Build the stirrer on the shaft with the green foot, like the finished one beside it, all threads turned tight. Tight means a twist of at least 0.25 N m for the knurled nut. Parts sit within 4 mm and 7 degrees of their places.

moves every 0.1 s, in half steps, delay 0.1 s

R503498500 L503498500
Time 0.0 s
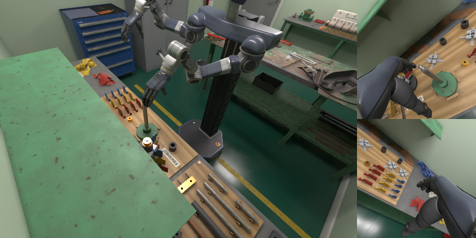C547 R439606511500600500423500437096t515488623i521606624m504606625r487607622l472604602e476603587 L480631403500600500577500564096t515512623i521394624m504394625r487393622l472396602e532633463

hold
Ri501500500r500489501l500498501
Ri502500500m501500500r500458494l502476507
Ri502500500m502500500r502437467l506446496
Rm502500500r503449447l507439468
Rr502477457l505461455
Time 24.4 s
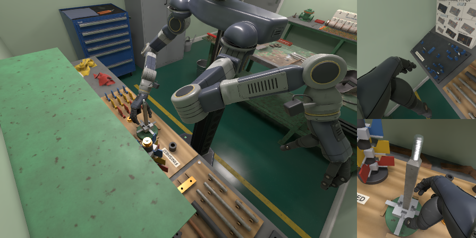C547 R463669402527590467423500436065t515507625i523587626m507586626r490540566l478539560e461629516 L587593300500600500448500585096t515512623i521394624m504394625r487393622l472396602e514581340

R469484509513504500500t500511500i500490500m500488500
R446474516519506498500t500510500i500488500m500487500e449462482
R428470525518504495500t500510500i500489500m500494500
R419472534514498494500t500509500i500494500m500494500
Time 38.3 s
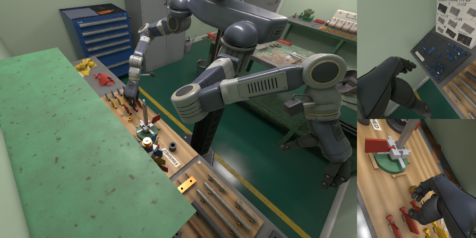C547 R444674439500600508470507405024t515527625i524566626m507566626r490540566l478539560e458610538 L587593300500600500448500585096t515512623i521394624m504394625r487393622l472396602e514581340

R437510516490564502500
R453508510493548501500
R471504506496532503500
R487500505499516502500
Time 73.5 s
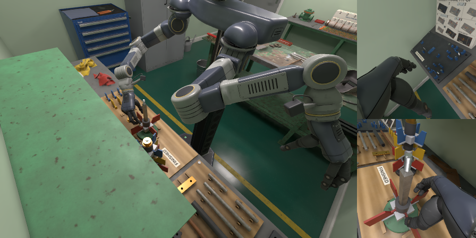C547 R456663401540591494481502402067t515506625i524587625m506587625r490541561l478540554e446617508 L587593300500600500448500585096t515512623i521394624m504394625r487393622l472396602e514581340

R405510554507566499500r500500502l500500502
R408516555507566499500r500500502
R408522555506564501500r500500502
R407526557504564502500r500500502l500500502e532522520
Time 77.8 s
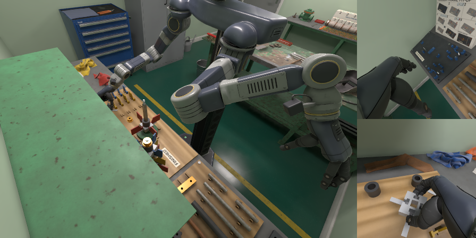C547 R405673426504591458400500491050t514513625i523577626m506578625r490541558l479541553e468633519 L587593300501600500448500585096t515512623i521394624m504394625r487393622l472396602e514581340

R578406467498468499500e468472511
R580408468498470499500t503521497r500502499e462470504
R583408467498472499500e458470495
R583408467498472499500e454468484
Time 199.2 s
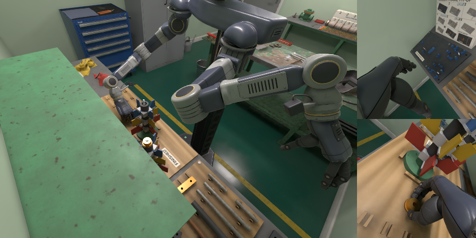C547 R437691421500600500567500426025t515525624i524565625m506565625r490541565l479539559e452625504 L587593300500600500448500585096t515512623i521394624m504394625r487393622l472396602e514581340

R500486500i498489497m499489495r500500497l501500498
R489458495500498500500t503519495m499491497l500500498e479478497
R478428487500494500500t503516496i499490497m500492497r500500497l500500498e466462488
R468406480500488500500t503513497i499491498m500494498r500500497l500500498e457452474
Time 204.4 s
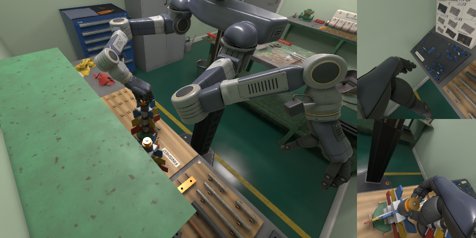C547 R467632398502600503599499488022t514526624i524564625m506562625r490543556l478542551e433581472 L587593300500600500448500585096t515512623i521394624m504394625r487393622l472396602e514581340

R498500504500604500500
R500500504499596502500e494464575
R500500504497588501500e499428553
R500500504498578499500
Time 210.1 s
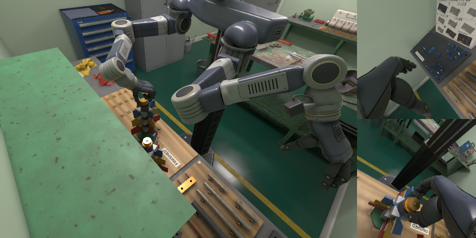C547 R467632399500600500579500561038t515520624i524573625m506574625r490540566l479539560e441578454 L587593300500600500448500585096t515512623i521394624m504394625r487393622l472396602e514581340

R500498504500502500500t500505500i500496500m500495500
Rt500504500i500496500m500495500
R501500503500502500500t500499500i500496500m500495500
Ri500496500m500495500
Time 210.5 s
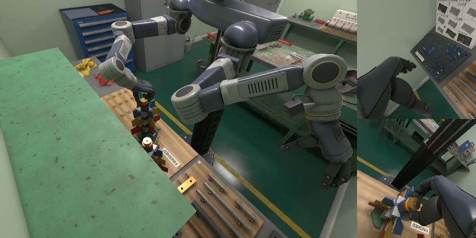C547 R467632399500600500580500561028t515525625i524568625m506568625r490540566l479539560e441579454 L587593300500600500448500585096t515512623i521394624m504394625r487393622l472396602e514581340

R503500504500502500500t501503500i500499500m500499500
Rt501514497i499495499m500495498r500500499l500500499
R499500502500502500500t502523493i498491497m499491496r500500497l501500497
R501498503500502500500t503527491i498489496m499488494
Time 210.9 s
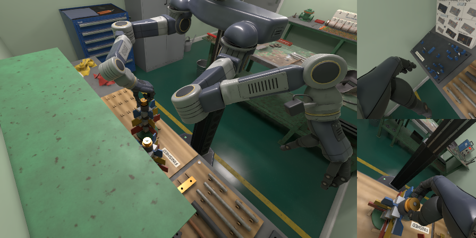C547 R467632399500600500580500560027t515524625i524566625m506565626r490540566l479539560e440579455 L587593300500600500448500585096t515512623i521394624m504394625r487393622l472396602e514581340

R503498504499508502500t503525492m499487494r500500497l501501497
R503498504499524502500t503525492i499488496m500485494r500500497l501501497
R501498503500548500500e482508536
R501500503498578499500r500500497l500500498e471510564
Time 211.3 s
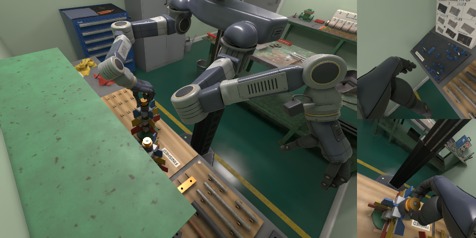C547 R467632399500600501585500552024t514526624i523565625m506566625r490540562l479540556e440580456 L587593300501600500448500585096t515512623i521394624m504394625r487393622l472396602e514581340

R501500503497598501500
R501500503499606502500i498489497r500501497l500500498
R501500503500606500500
R499500502500606500500e486504598
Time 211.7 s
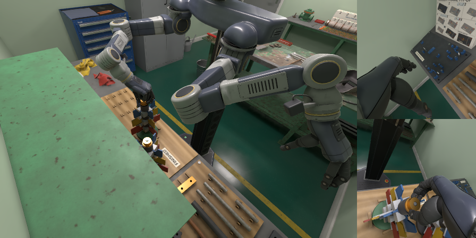C547 R467633399499600500599501488024t513526624i524564625m507566625r490540559l479540553e433583474 L587593300500600500448500585096t515512623i521394624m504394625r487393622l472396602e514581340

R499500502500604500500t506526492i498490497r499501499l500501499
R499500502500598500500e493458568
R502500501499592502500e496400540
R501500503499580502500r500501499l500501499e503372512
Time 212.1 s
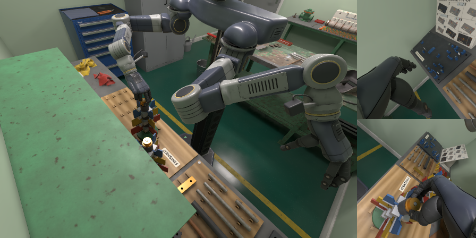C547 R467633399500600500563500423024t513526624i524564625m507566626r490541557l479541552e430580492 L587593300500600500448500585096t515512623i521394624m504394625r487393622l472396602e514581340

R501500503500568500500
R501500503501562498500
R503500504501562498500
R503500504500564500500
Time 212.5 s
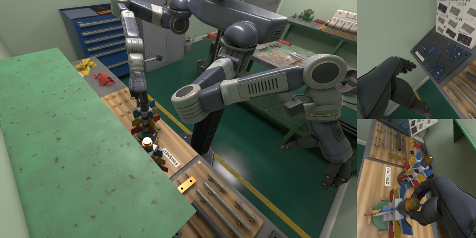C547 R466633399500600500515500401024t514526624i524565625m507566626r490542556l478542551e432558493 L587593300500600500448500585096t515512623i521394624m504394625r487393622l472396602e514581340

R501500503502566501500
R502500501500570500500
R502500501500582500500
R501500503500596500500e510518407
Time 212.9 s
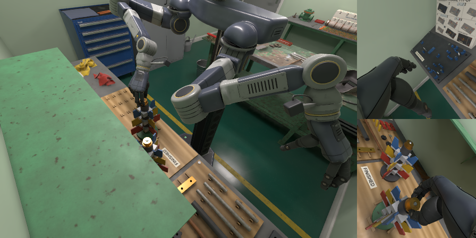C547 R466633399500600500467500406024t514527624i524565625m507566626r490542556l478542551e432557486 L587593300501600500448500585096t515512623i521394624m504394625r487393622l472396602e514581340

R502500501503604499500e524510387
R502500501503600499500
R502500501502578501500
R501500503502550501500
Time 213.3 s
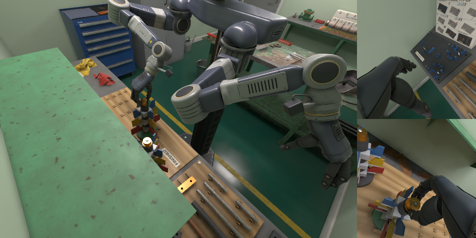C547 R466633399500600499413500451024t513526624i524565625m507566626r490542556l478542551e436561466 L587593300500600500448500585096t515512623i521394624m504394625r487393622l472396602e514581340

R501500503502526501500t507526491r500501499e511504472
hold
hold
hold
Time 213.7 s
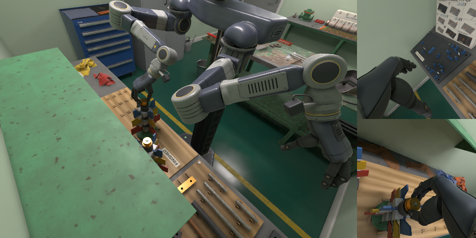C547 R466633399499600500404499473024t514527624i524565625m507566626r490543556l478542551e439562459 L587593300500600500448500585096t515512623i521394624m504394625r487393622l472396602e514581340

Rt503513497i499494499m499492497
R502498501501496498500t499500500i500499500m500499500
R502498501501480498500t500498500i500501500m500502500
R502500501498460499500t500497500i500502500m500503500
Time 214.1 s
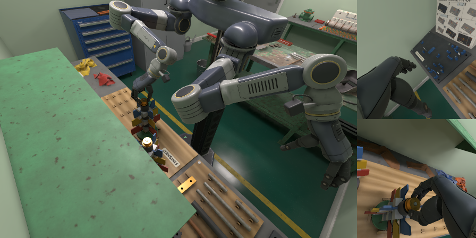C547 R466633399500600501405500470026t513525625i524566626m507566626r490543555l478542551e439562459 L587593300500600500448500585096t515512623i521394624m504394625r487393622l472396602e514581340

R502500501498432499500t500497500i500504500m500505500e479484565
R501500503500406500500t501495500i500506500m500506500r500499502l500499501
R500498504500396500500r500498506l501497503e475488610
R500498504500398500500t501498500i500503500r500499504l501498505e487482600
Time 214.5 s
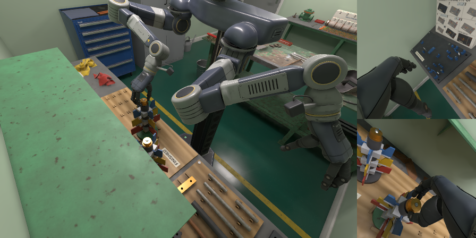C547 R467633398500600501435500424036t514520625i524571625m507572626r490542557l478541551e434560473 L587593300500600500448500585096t515512623i521394624m504394625r487393622l472396602e514581340

R502500505500412500500t501500500i500502500r500497504e498474572
R501500503498430499500r500499505l500500502e504470546
R502498501498438499500l500500502
R502498501498442499500t500501500r500501504
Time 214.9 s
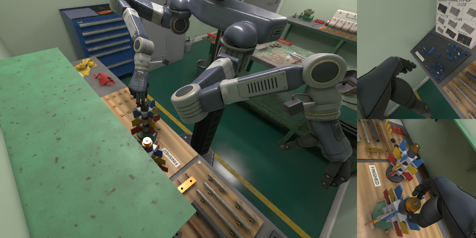C547 R467633399499600501491501400039t515520625i524573625m507574626r490539563l479539556e433554488 L587593300500600500448500585096t515512623i521394624m504394625r487393622l472396602e514581340

R502498501500442500500l500500502
R499498502500442500500e490546511
R501498503500440500500l500500502
R503500504498434499500e488580501
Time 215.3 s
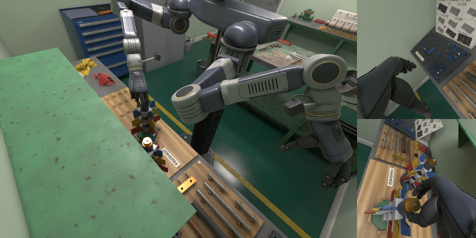C547 R467633398499600501533501406038t515520625i524573625m507574626r490540566l478539558e432557492 L587593300500600500448500585096t515512623i521394624m504394625r487393622l472396602e514581340

R503500504498424499500l501500501
R503500504500416500500e497564461
R505500504500406500500
R504498502499396502500e510534411
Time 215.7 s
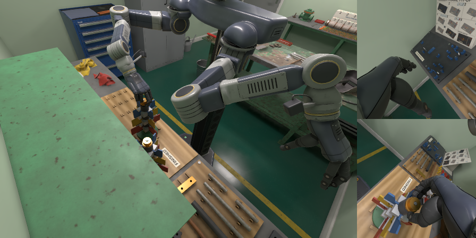C547 R467633399500600500580500439038t515520625i524573625m507574626r490540566l479539559e430573489 L587593300500600500448500585096t515512623i521394624m504394625r487393622l472396602e514581340

R503498504499392502500e517512397
R503500504502392501500
R502500505502394501500e533496396
R502498505499398502500
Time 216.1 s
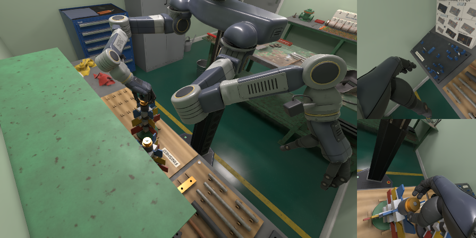C547 R467633399501600500599499515038t515520625i524573625m507574626r490540566l479539559e434578469 L587593300501600500448500585096t515512623i521394624m504394625r487393622l472396602e514581340

R500498504499422502500e532488431
R500498504501452503500
R497500505501476503500
R500500504
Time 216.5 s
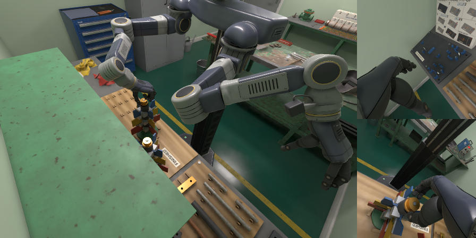C547 R467633399500600500580500560038t515520625i524573625m507574626r490540566l479539559e440576455 L587593300500600500448500585096t515512623i521394624m504394625r487393622l472396602e514581340

hold
hold
Rt500505500i500496500m500495500
R501500503500502500500i500495500m500494500
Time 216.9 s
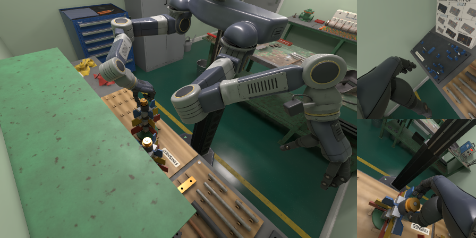C547 R467633399500600500579500562038t515520625i524573625m507574626r490540566l479539559e441576454 L587593300501600500448500585096t515512623i521394624m504394625r487393622l472396602e514581340

Rt500505500i500495500m500494500
R500498504498502499500t500500499i500495500m500494500
R502498505498502499500t500499500i500495500m500494500
R503500504500502500500i500495500m500494500
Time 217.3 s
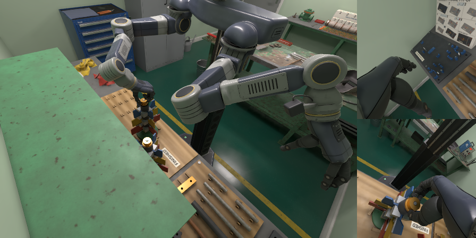C547 R467633399500600500580500560028t515523624i524567626m507566626r490540566l479539559e440576454 L587593300500600500448500585096t515512623i521394624m504394625r487393622l472396602e514581340

R501500503i500494500m500499499
R499500502499502502500t501506499i500497499m499496498
R499500502499504502500t501510498i499497499m499495498r500500498l500500499
R499500502500506500500t501512497i499496498m500494498r500500497l500500498
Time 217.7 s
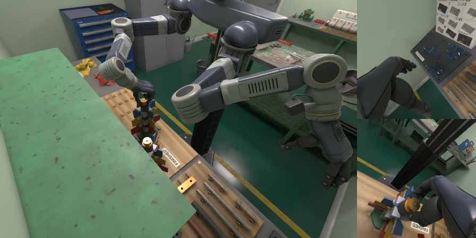C547 R467633399500600500580500559026t515523625i524564626m506564625r490540566l479539559e440576454 L587593300500600500448500585096t515512623i521394624m504394625r487393622l472396602e514581340

R499500502500520500500i499494499m500493498l500500497
R501500503500538500500t501512497i499493498m500492497r500500497e485498531
R501500503499568502500t501512498m499491497l500501498
R499500502499594502500t501514497m499491497r500501498e467506582
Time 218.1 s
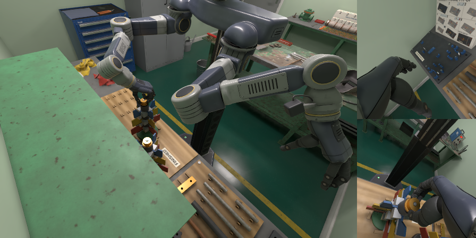C547 R467633399500600501591500541025t515524624i524563626m507564626r490540562l479539556e439576458 L587593300500600500448500585096t515512623i521394624m504394625r487393622l472396602e514581340

R499500502498606499500t501515497i499493498r500501498l500501498
R499500502498608499500t501517496m500490497e474500603
R499500502500608500500t502518496i499492498r499501498
R499500502499606502500t502519495i498491497m500489496l500500499e489470590
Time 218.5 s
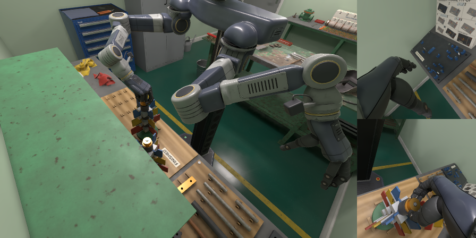C547 R467633399500600500594500465025t514524624i524563625m507564626r490541560l478540554e432577477 L587593300500600500448500585096t515512623i521394624m504394625r487393622l472396602e514581340

R499500502499596502500t503520495m499488495r500501498
R501500503498586499500e503420544
R498500504500576500500t503522494i498490497m499487495l500501499
R498500504500564500500t503524493m499487495r500500498
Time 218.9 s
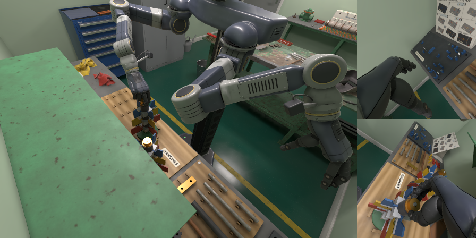C547 R467633398500600500550500413024t514524624i524563625m506564626r490542558l478540553e430567492 L587593300500600500448500585096t515512623i521394624m504394625r487393622l472396602e514581340

R501500503500554500500i498489496m499486494l500501498e523408480
R500500504500550500500t503525492i498488496m499485494e526418470
R502502505502550501500t503520494i499491497m500488495r499501499e516456477
R502502505503554499500t503519495m500489496e497512488
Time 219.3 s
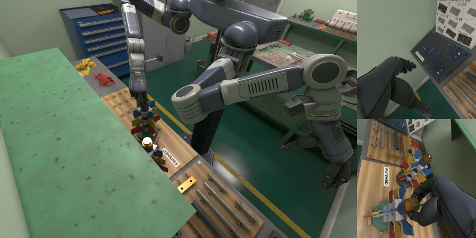C547 R467633398500600500512500401024t514525624i524563625m506564626r490542557l478542551e435547489 L587593300500600500448500585096t515512623i521394624m504394625r487393622l472396602e514581340

R502502505501560498500t503522494i498490497m500487495e481554493
R502502505500562500500t504524493i498489497m499486495e479568483
R502500505500572500500t504527492i498488496m499485494
R502502505501588498500
